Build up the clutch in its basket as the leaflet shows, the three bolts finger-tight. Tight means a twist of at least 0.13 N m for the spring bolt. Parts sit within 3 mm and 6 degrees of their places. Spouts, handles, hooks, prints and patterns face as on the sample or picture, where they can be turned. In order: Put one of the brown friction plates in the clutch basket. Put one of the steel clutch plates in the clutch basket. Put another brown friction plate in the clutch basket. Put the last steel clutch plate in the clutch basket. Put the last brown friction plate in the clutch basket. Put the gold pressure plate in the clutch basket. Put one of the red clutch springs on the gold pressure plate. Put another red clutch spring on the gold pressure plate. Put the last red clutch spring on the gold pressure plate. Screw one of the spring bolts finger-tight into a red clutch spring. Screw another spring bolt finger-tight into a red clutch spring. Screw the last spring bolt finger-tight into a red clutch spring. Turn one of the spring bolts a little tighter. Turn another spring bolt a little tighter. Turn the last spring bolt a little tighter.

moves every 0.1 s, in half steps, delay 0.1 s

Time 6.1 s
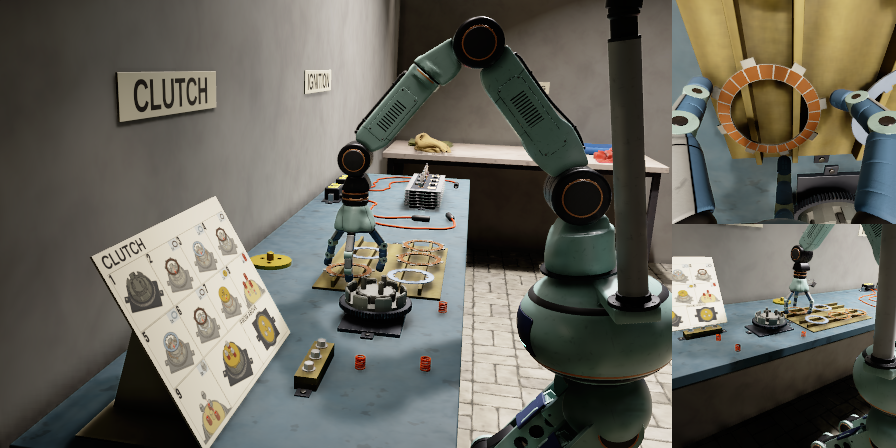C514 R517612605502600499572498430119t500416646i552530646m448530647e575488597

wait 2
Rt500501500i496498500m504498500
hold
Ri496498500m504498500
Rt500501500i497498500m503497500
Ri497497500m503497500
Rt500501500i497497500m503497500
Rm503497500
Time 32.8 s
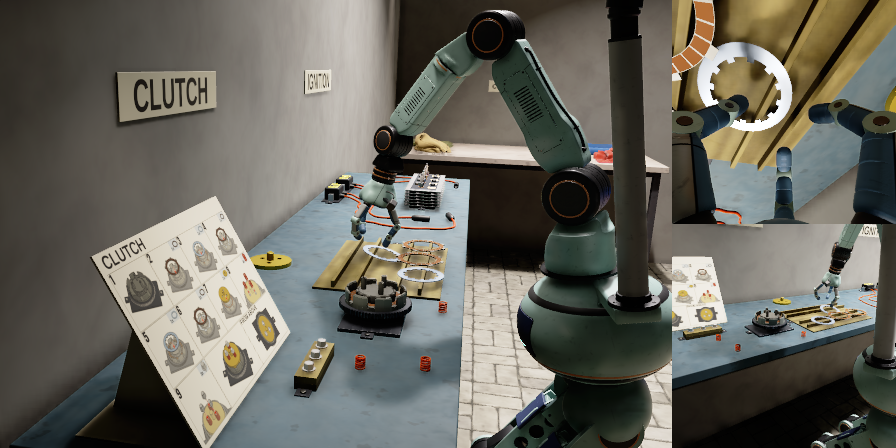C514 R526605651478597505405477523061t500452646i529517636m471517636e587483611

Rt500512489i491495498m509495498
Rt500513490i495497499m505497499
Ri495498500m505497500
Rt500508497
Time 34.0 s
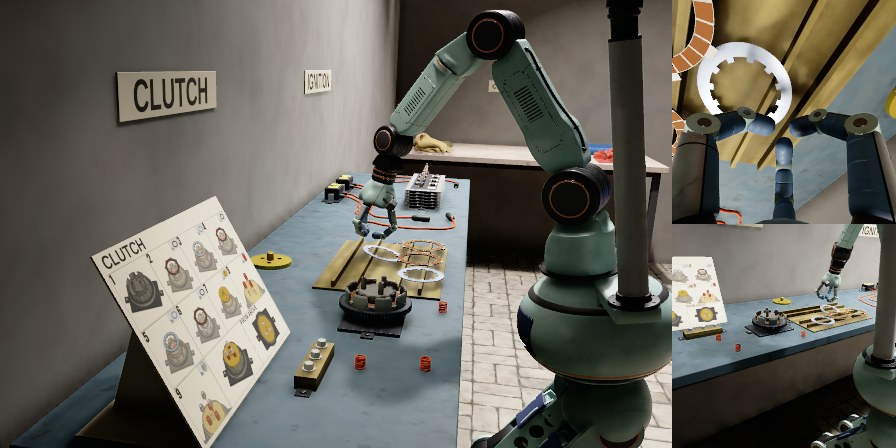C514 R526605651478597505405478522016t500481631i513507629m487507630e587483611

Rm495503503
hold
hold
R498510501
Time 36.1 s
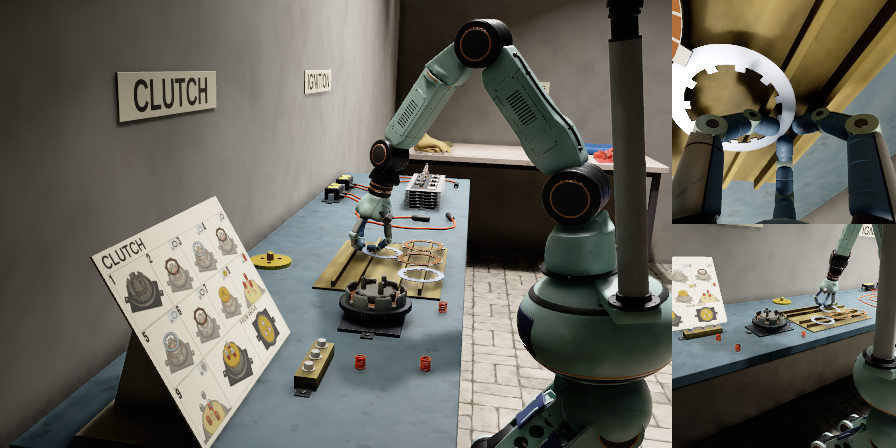C514 R524613652478597505405478522014t500487633i515509633m488508635e582487615

Rm506495498
Rm506495498
Rm504496498
Rt500502499i497498498m505496495
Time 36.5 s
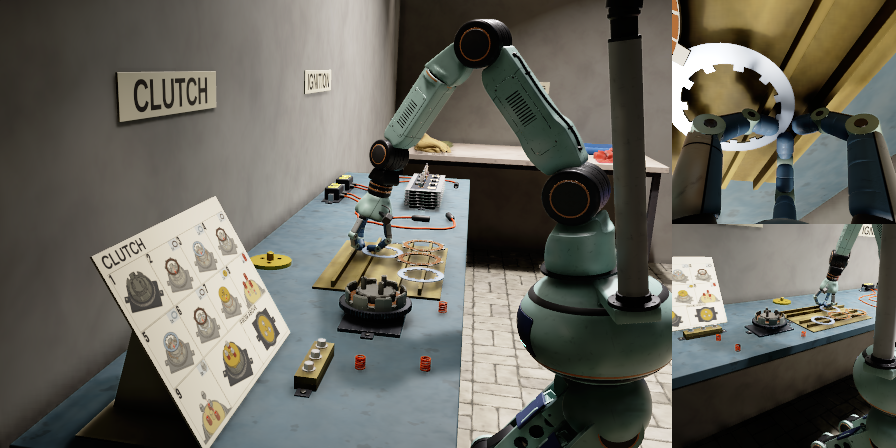C514 R524613652478597505405477522013t500485632i515509633m491507635e582487615

Rt500503498i495497497m506495494
hold
Rt500503499
hold
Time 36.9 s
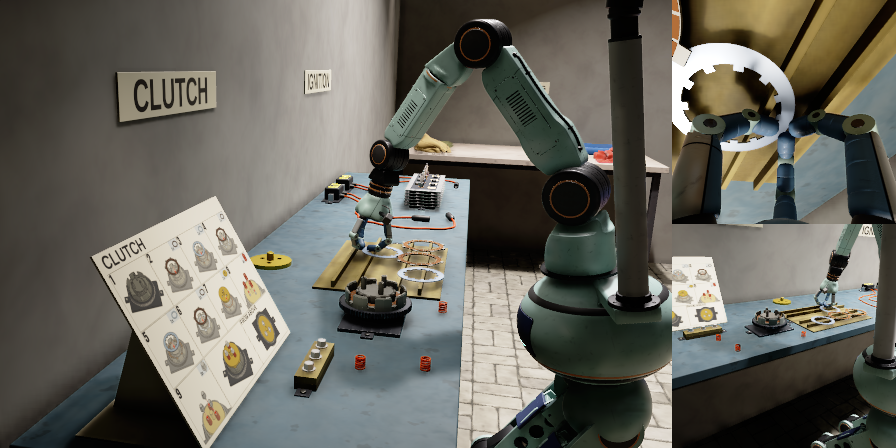C514 R524613652478597505405478522009t500486632i510507630m492507634e582487615

hold
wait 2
R500492500
R500486498
R500486498499500498500
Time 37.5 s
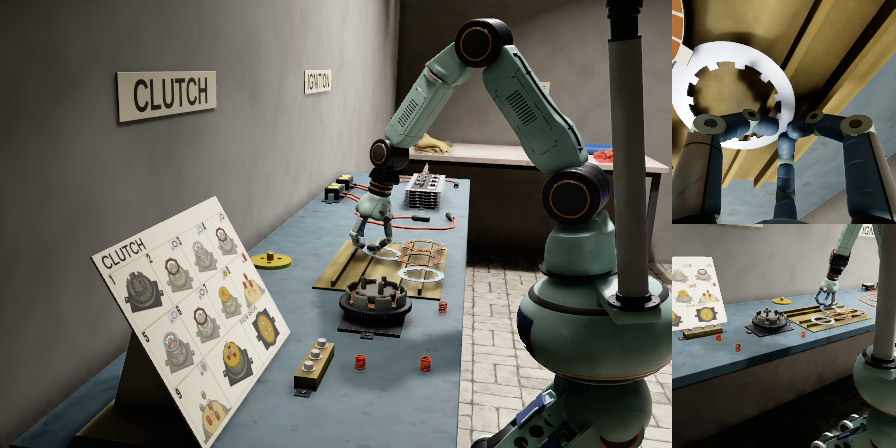C514 R524612652478597505405478522008t500485632i510506630m493507633e582487615

R502490499498500491500
R500496500497500487500
R500498500498498483500
R500500500496498481500
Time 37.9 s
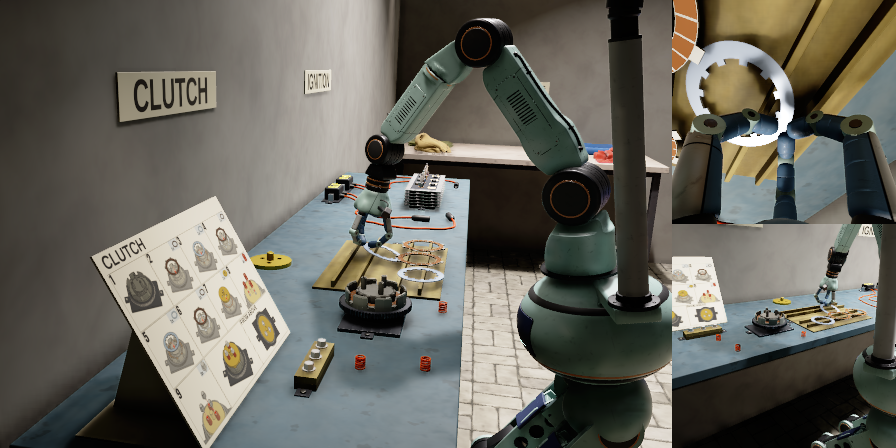C514 R525611651485599503404485522008t500485633i510506630m494506633e582487614

R500500500496500483500
R498500500497500485500
R498500500499500487500
hold
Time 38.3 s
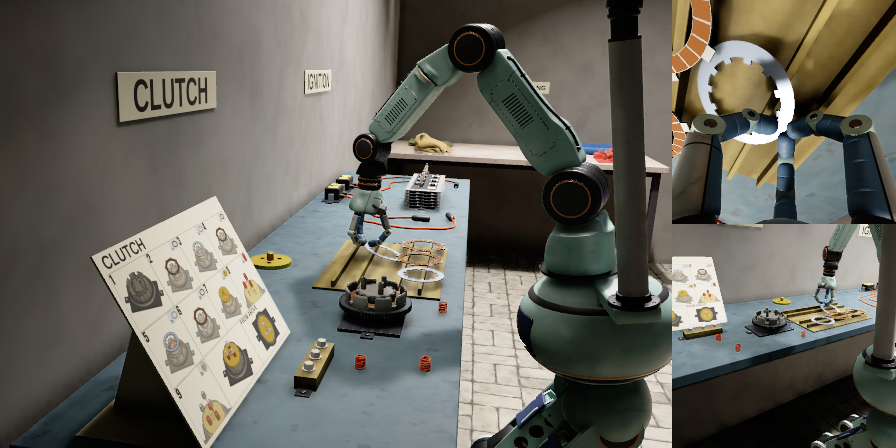C514 R525611651499600501402499522007t500485633i510506630m494506632e578490615

hold
hold
R491500502
R481502504498500500500
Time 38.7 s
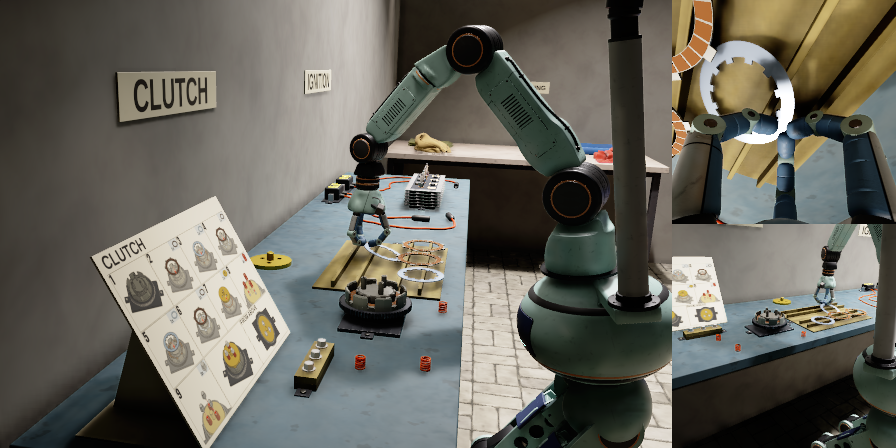C514 R525611651499600501403499522007t500485633i510506630m494506632e578490615

R477504503
R474504504
R474502504
R477502503
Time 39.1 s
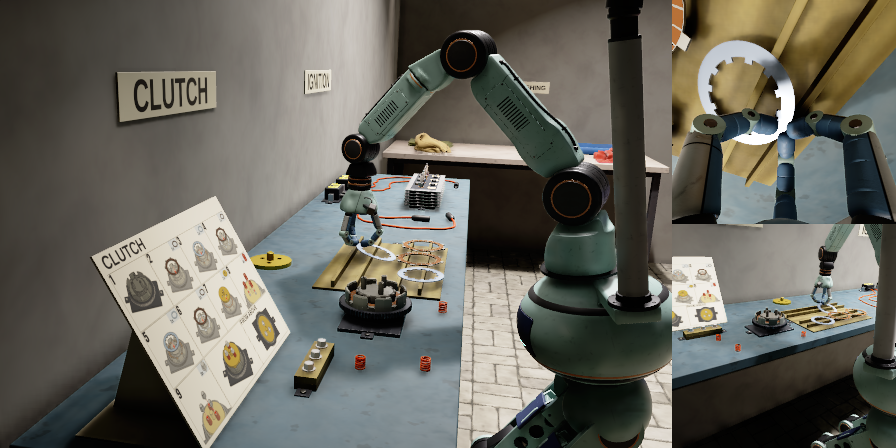C514 R519611652500600500403500522007t500485633i510506630m494506632e575493617

R474502504
R474502504
R476506505
R478508505
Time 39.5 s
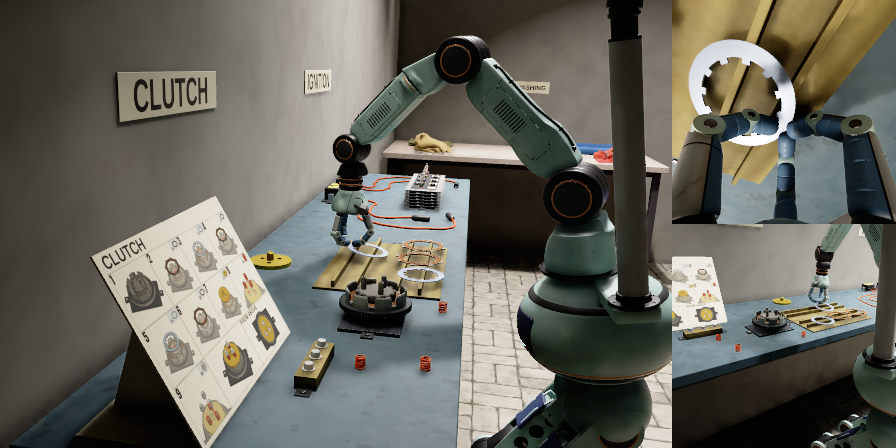C514 R514611653500600500403500522007t500485633i510506630m494507633e572496617

R485512503
R489514502500498502500
R496512501
hold
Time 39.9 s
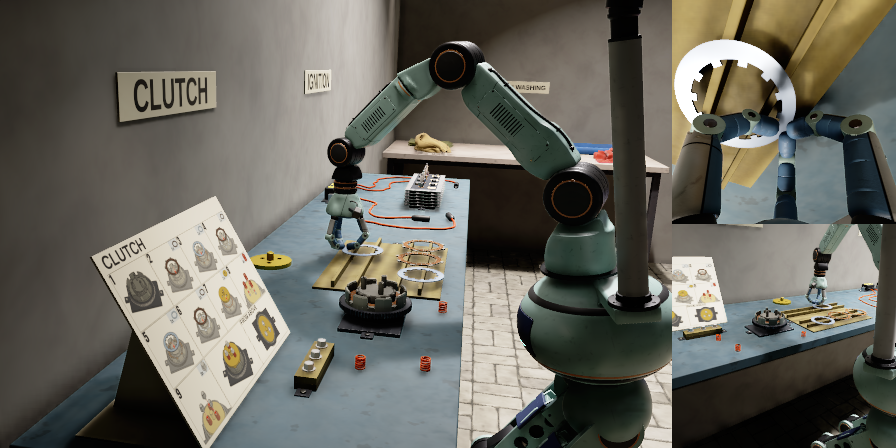C514 R511614653500600500402500521006t500487631i510506630m495507633e569499619

Rt500502500i499499500
hold
hold
Rt500497502i502501501m499498499
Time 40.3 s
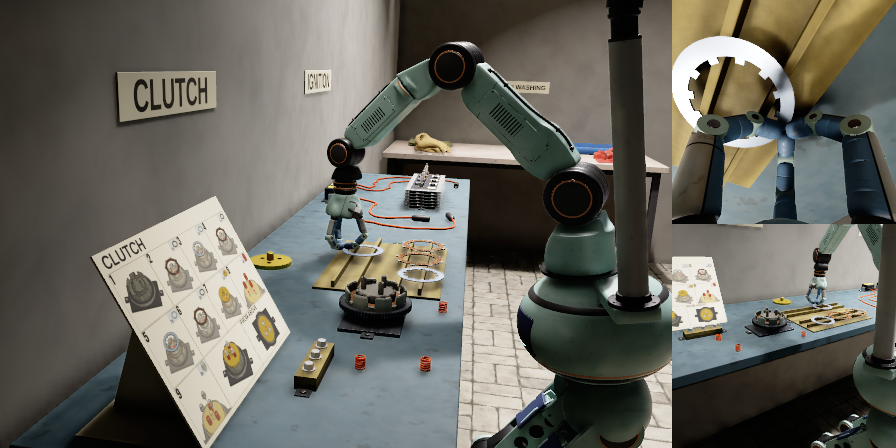C514 R511614654500600500402500521003t500490630i510505630m495505632e569499619

Rt500493503i506503502m492502500
Rt500490503i508505502m487505500
Rt500489503i508505502m487506500
Rt500491503
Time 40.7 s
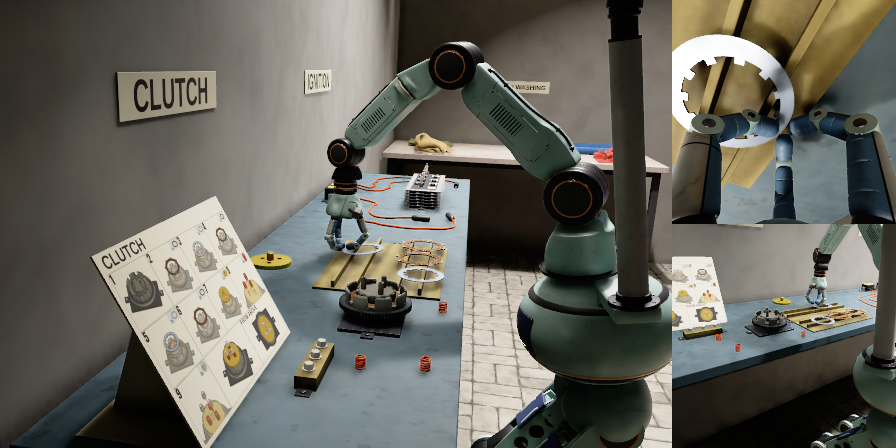C514 R511614654500600499402500521016t500484631i515508631m487507632e569499619

Rt500493503i502501501m496502501
Rt500494503m499501501
hold
Rm501500500
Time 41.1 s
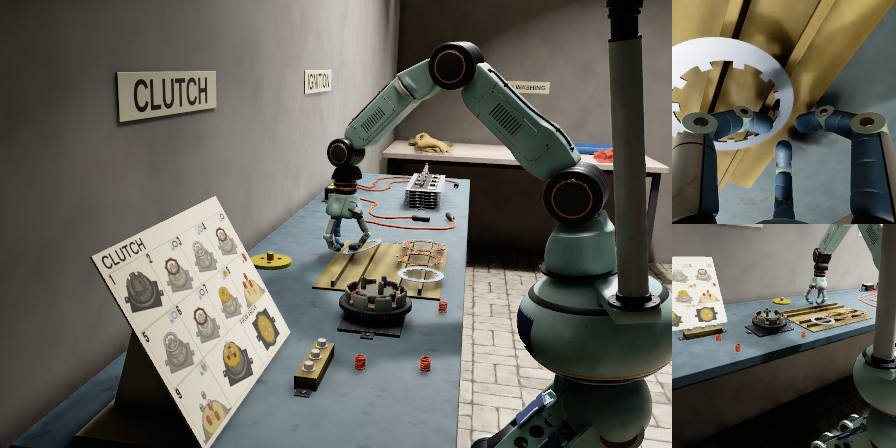C514 R511614654500600500402500521027t500478632i518510633m481511633e569499619

R502500500
R502492500
R500482500
R500468500t500501500
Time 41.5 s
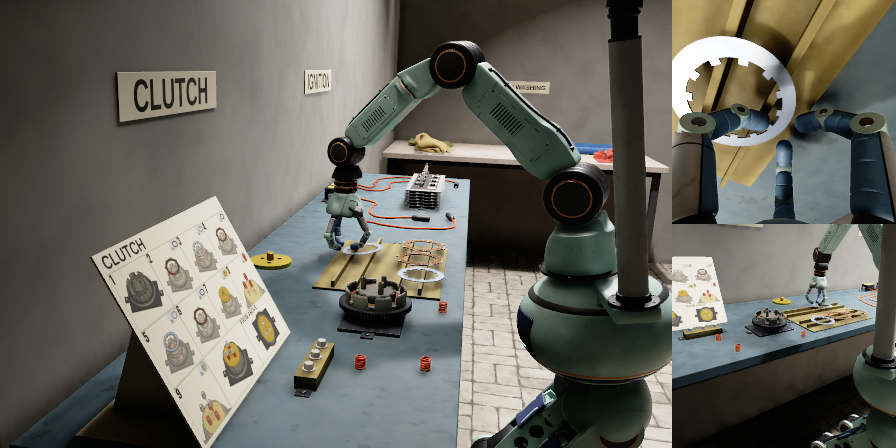C514 R511613654500600499402500521028t500475634i518510633m482511633e570499619

R500462500t500503499
R500466500t500504499
R500472500
hold
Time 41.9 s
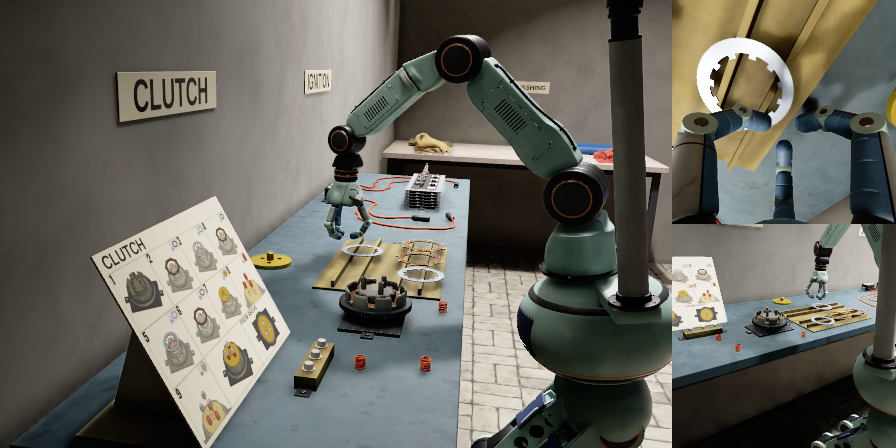C514 R511605653499600500402500521026t500478633i518510633m482511633e572495617

R500496500
hold
hold
R517504496
R534506494500502500500
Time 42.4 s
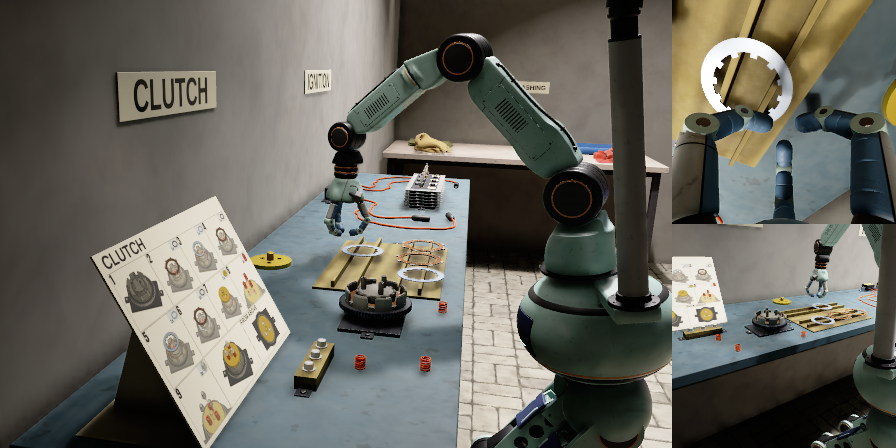C514 R511604653499600500402500521026t500479633i518510633m482511633e573495617

R536504494
R530504493502500500500
R515502495
R504500499500500500500
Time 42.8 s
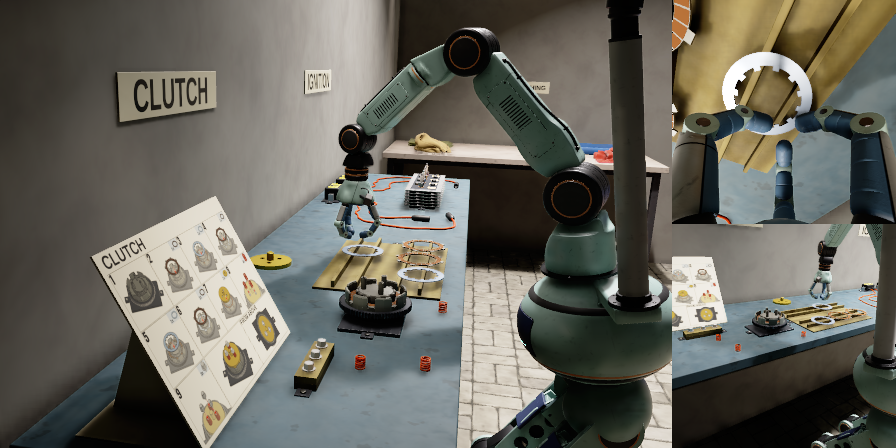C514 R518605652499600500402499522026t500479633i518510633m482511633e577491615

hold
hold
hold
Rt500493506i506504506m494503506
Rt500476513i522513514m478513514
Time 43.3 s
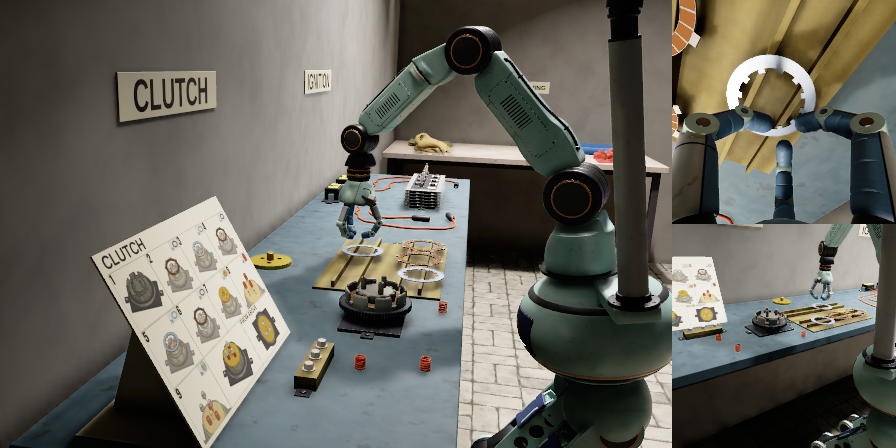C514 R519605652499600500402499522026t500479633i518510633m482511633e577491615

Rt500456515i538522515m462522515
Rt500452509i545526508m455526508
Rt500463501i531518501m469518501
Rt500479497i519511497m481511497
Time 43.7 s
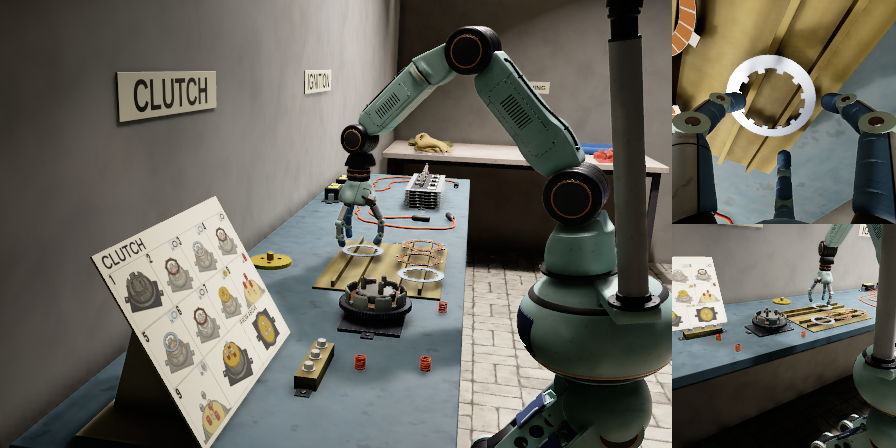C514 R519605652499600500402499522104t500439649i552530649m448530649e577491615

hold
Rt500496499
Ri502501500
hold
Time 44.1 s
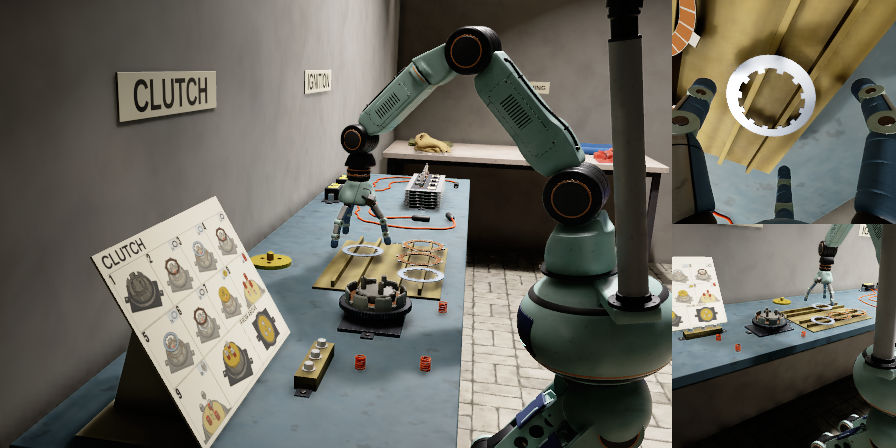C514 R519605652499600500402499522142t500419646i570541646m430541647e577491615

Rt500490495i494496501m506497501
Rt500478487i491495503m510494503
Ri491495502m510494502
Ri491495501m510494501
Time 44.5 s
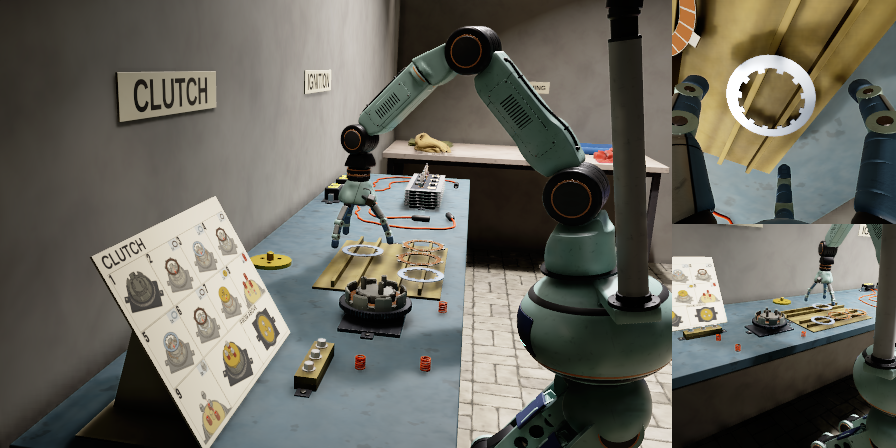C514 R519605652499600500402499522142t500409642i566538648m434538647e577491615

Ri493496500m508495500
Ri493496500m508495500
Ri493496499m508495499
Ri493496499m507496499
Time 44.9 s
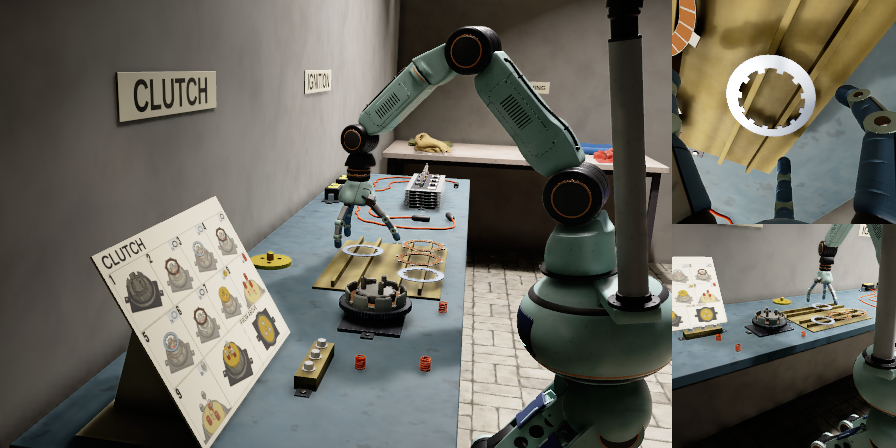C514 R519605652499600500402499522138t500396634i556532649m446531649e577491615

Ri493496499m507496499
Ri493496499m504497499
Ri495497499
Rm501499499
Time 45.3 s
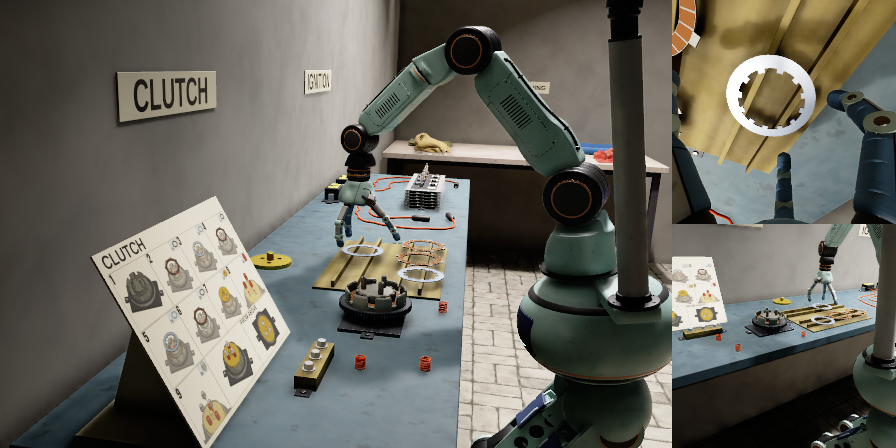C514 R519605652499600500402499522125t500396634i547527647m454526647e577491615

hold
R500508498500502500500
R501524494500504500500
R502534492500504500500t500499499
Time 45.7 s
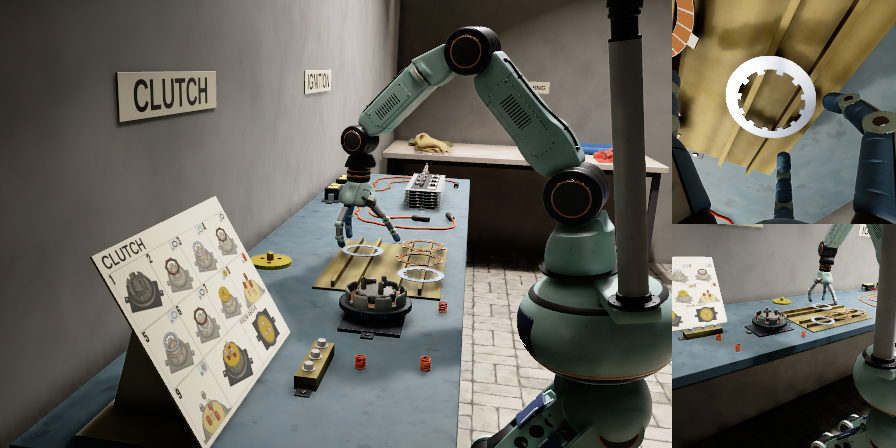C514 R519607652499600500403499523123t500396634i545526647m454526646e577491615

R501532496
R502522499
R502512499
hold
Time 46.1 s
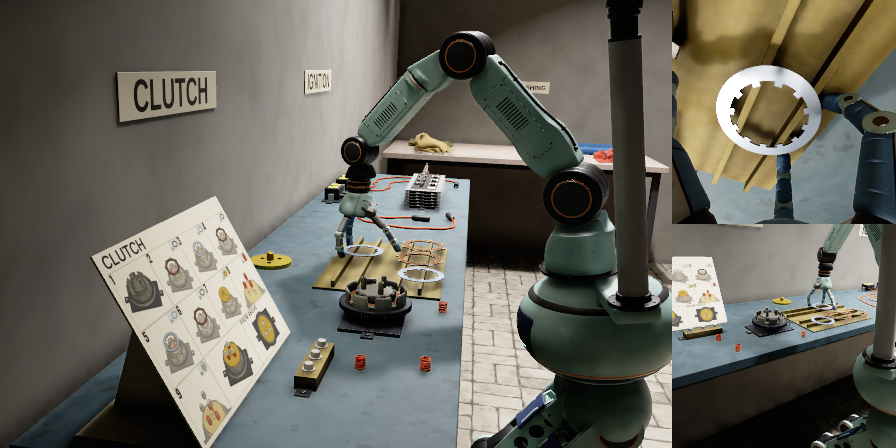C514 R519613651499600500403499524124t500395633i545526647m454526646e574493616

hold
hold
Rt500523512i491495500m509495500
Rt500538514
Ri496498500m505498500
